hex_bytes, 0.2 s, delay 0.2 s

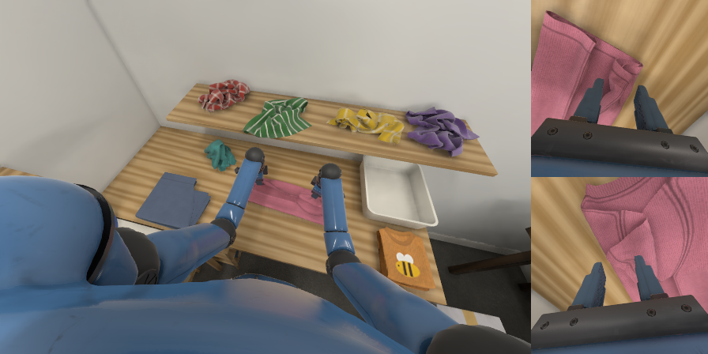R 254 765 445, 5 98 20, -58 19 -79, 44. L -30 764 526, 5 98 19, -1 -19 98, 46. Base. Camera 1610, 0 82 57, 100 0 0

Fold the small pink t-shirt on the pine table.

7F27C385375682F6CA8907FC83B8608AC8069808BB800800800
